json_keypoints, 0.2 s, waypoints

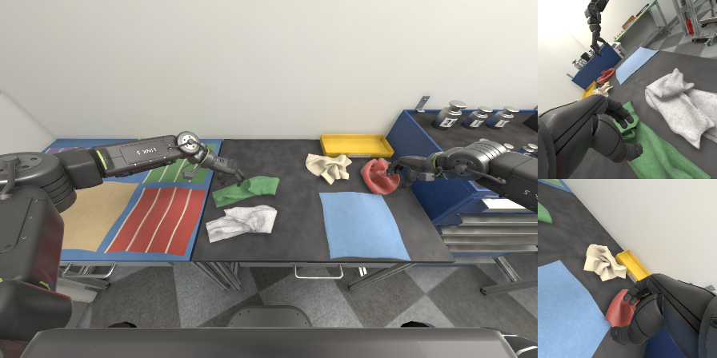R 496 -409 953, 0 0 -100, 98 18 0, 44, tips 13 11 104, 18 67 105, 3 68 105, -11 68 102, -23 70 92. L 531 130 891, 1 -9 -100, -4 100 -9, 32, tips 13 -17 104, 20 -61 105, 5 -62 105, -8 -34 55, -18 -32 50. Base. Head 0 50. Camera 131 -1 1396, 64 0 -77, 0 -100 0
{"right": {"points": [496.3, -409.0, 1072.5, 464.7, -414.5, 952.5, 528.0, -403.1, 952.5], "thumb": [12.5, 10.8, 104.2], "index": [17.5, 67.4, 105.4], "middle": [3.4, 68.1, 105.4], "ring": [-10.6, 68.3, 102.1], "little": [-23.0, 70.1, 91.8]}, "left": {"points": [529.9, 140.4, 1010.4, 529.8, 156.2, 888.6, 531.6, 104.2, 893.1], "thumb": [12.9, -16.6, 104.3], "index": [20.3, -61.3, 105.3], "middle": [5.4, -61.5, 105.0], "ring": [-8.3, -33.6, 55.4], "little": [-17.8, -32.4, 49.9]}, "base": [0.0, 0.0, 0.000], "head": [-0.001, 0.874]}

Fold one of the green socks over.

{"right": {"points": [495.6, -408.4, 1072.9, 463.5, -414.4, 952.8, 528.1, -403.1, 952.9], "thumb": [12.7, 10.5, 104.2], "index": [17.5, 67.9, 105.5], "middle": [3.4, 68.0, 105.4], "ring": [-10.6, 69.0, 102.1], "little": [-22.8, 70.6, 91.6]}, "left": {"points": [530.4, 163.3, 980.6, 525.8, 183.5, 859.5, 536.9, 132.4, 861.9], "thumb": [13.0, -16.2, 104.0], "index": [20.3, -61.3, 105.4], "middle": [5.4, -63.0, 104.4], "ring": [-8.3, -33.5, 55.4], "little": [-17.3, -32.4, 50.0]}, "base": [-0.2, 0.0, 0.000], "head": [0.001, 0.874]}
